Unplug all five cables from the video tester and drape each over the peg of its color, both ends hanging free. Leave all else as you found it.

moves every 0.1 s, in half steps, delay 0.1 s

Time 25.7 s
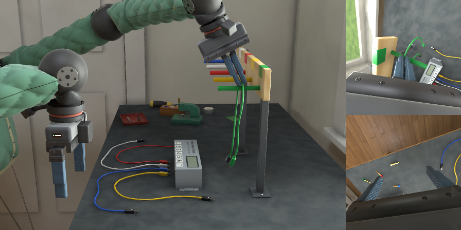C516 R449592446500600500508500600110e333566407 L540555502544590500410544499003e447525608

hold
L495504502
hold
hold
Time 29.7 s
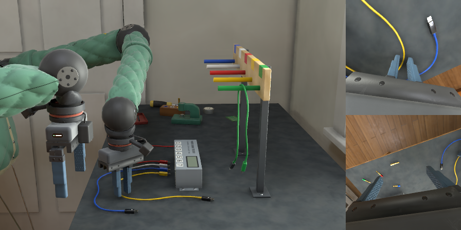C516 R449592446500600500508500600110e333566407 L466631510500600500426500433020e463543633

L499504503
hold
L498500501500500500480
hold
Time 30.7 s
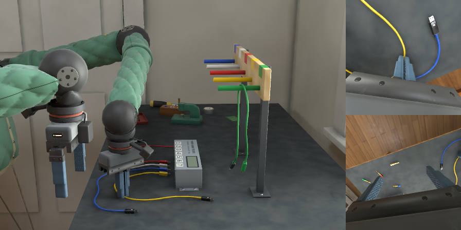C516 R449592446500600500508500600110e333566407 L466632510500600500426500433002e463544633

L503460503500506500500
L504448505500508500500
L507432506500510500500
L508420503500512500500
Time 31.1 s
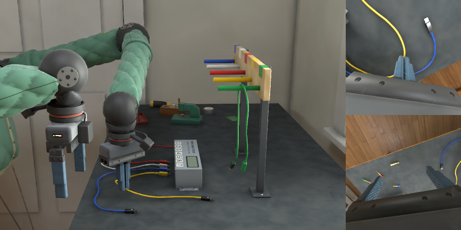C516 R449592445500600500508500600110e333566407 L467625511500600500423500436002e463541634

L510406502500516500500e489472496
L512394503500518500500e487466499
L516386506500518500500e487466499
L516388506500518500500
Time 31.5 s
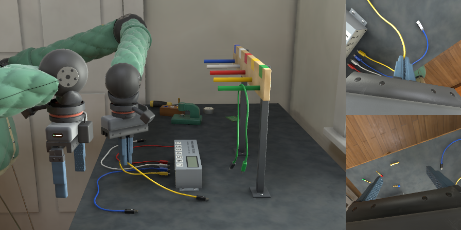C516 R449592446500600500508500600110e333566407 L469606511500600500416500445002e460533637

L518386507500520500500
L521388508500522500500
L528392510499520498500
L534398513499520498500
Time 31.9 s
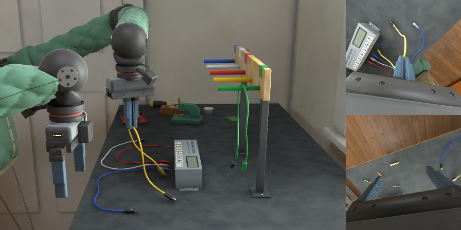C516 R449592446500600500508500600110e333566407 L474582512500600500409500458002e457525638

L545402518500522500500
L553412521500522500500
L563426525500522500500
L576438528500522500500
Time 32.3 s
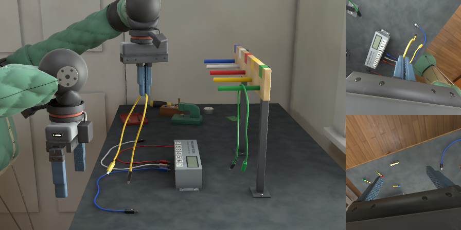C516 R449592446500600500508500600110e333566407 L483562515500600500404500473002e455520639

L583454529499520498500
L592466532499520498500
L596480530501516497500e500518461
L602490528501514497500e500522450
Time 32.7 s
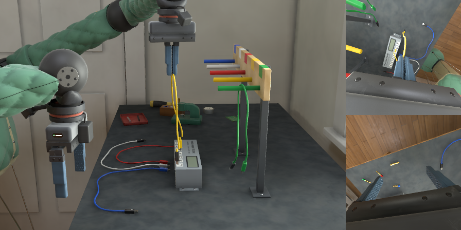C516 R449592446500600500508500600110e333566407 L501552521499600500401499488002e455521637

L603498525499512498500e500530441
L597508521500508500500
L586512517501506497500
L575512511501504497500
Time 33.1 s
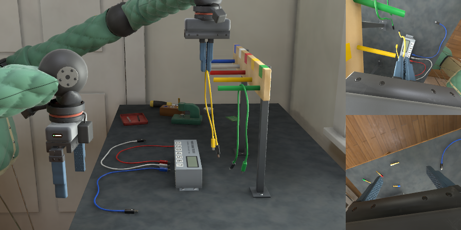C516 R449592446500600500508500600110e333566407 L523552526499600500400499497002e455525630

L558510507
L544512505
L528510505
L518508505
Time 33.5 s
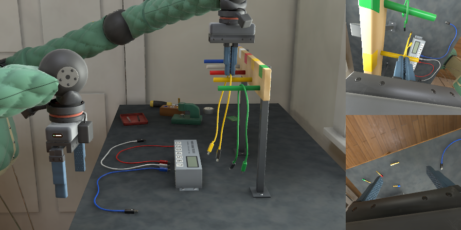C516 R449592445500600500508500600110e333566407 L537555527499600500400499499002e454530619

L506504504
hold
hold
L495500504
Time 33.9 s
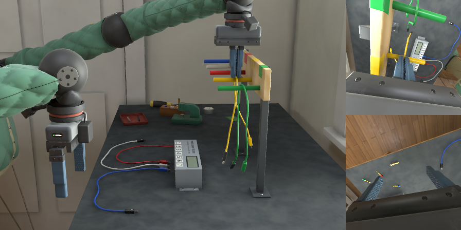C516 R449592446500600500508500600110e333566407 L540556527500600501400500499002e453531616

hold
hold
L495500504500500500511
hold
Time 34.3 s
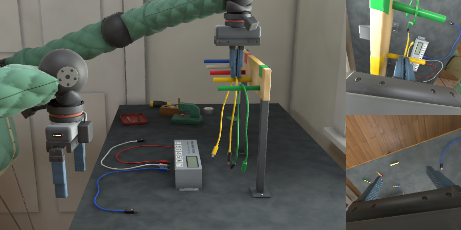C516 R449592446500600500508500600110e333566407 L540556527500600501400500499002e453531616

hold
hold
hold
hold
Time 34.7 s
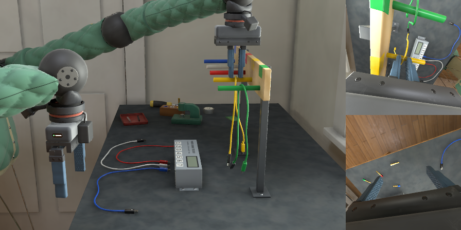C516 R449592446500600500508500600110e333566407 L540556527500600501400500499013e453532615

hold
hold
hold
hold
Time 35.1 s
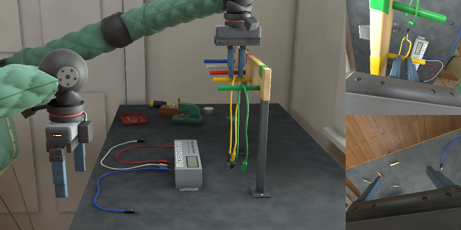C516 R449592446500600500508500600110e333566407 L540556527500600501400500499013e453532616

hold
hold
hold
L486478504500500500507
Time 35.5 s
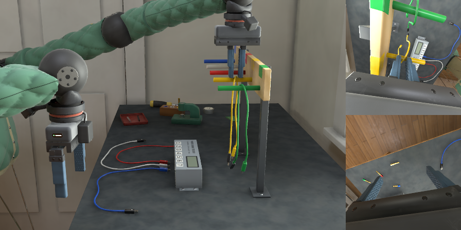C516 R449592446500600500508500600110e333566407 L540556527500600501400500499013e453532616

L476458504500498500500
L453462503
L433486505498498501500
L421504508498496501500
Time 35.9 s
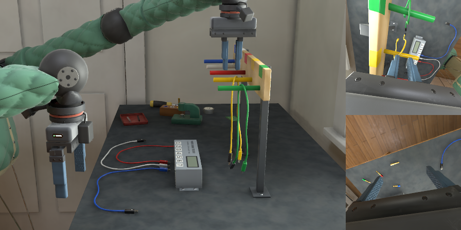C516 R449592445500600500508500600110e333566407 L535550527500600501400500498020e453528619

L409522507
L403542503500496500500
L408556503
L412568504499496503500e518520540
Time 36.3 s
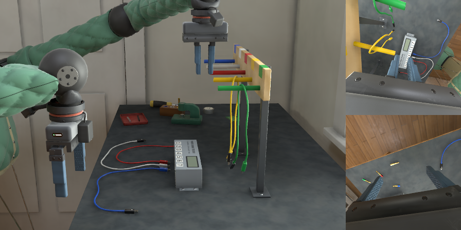C516 R449592446500600500508500600110e333566407 L517555528501600500400501496020e457525638

L419572505499494503500
L419576505
L419578505501496502500
L423576503499496503500
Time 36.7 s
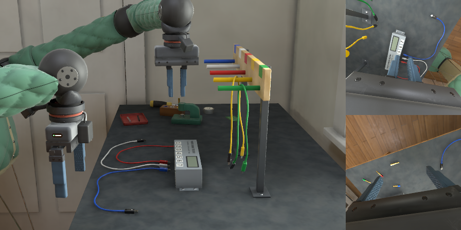C516 R449592446500600500508500600110e333566407 L500571528501600500400501492020e460527649

L420578502498496501500
L421576504500496500500
L419576505501496502500
L422574506
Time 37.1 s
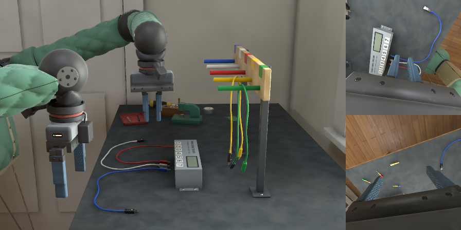C516 R449592446500600500508500600110e333566407 L484588529501600500401501489020e462532654

L424574505498496501500e508526494
L421576504500496500500
L423574503500496500500
L423572503
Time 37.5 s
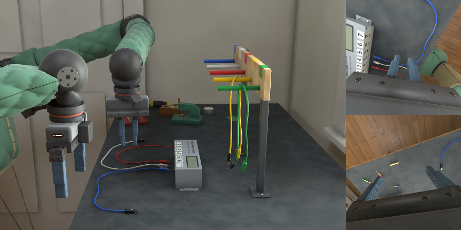C516 R449592446500600500508500600110e333566407 L467605529501600500401501487020e464536655

L424574505500496500500
L430568504
L441556504499496503500
L459538505
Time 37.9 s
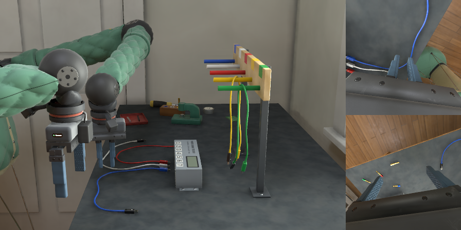C516 R449592446500600500508500600110e333566407 L451621530501600500401501484020e465541653

L480514504
L492502501
hold
hold
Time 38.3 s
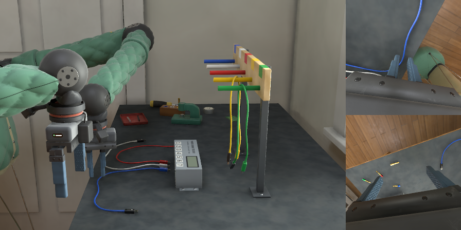C516 R449592446500600500508500600110e333566407 L446626530500600500401500483020e466544652

hold
L499510503
L499524503
L499526503
L499520503e502512484
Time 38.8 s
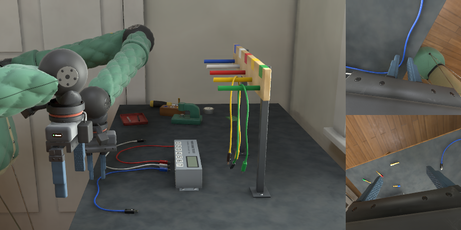C516 R449592446500600500508500600110e333566407 L446629530499600500401499483020e466545652

L499512503e501506487
L498506501e501510488
Le502512490
hold
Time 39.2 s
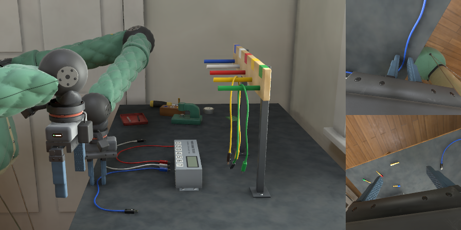C516 R449592446500600500508500600110e333566407 L446632530500600500401500483021e466546651

L499498503500500500480
hold
hold
hold
